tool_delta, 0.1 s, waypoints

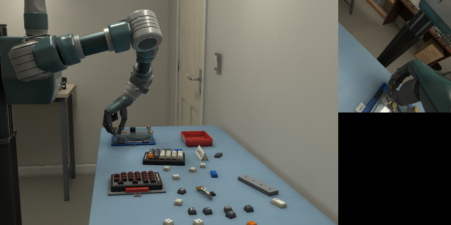R -196 342 1334, 0 100 0, -94 0 -34, 6, tips 15 36 124, 24 55 125, 5 58 125, -10 43 56, -22 42 51. Base. Camera 1246, 0 20 98, 100 -1 0

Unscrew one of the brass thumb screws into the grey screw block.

R498499501500500421494t499516494i498493497m501492496r500500500l500500500 B500499500
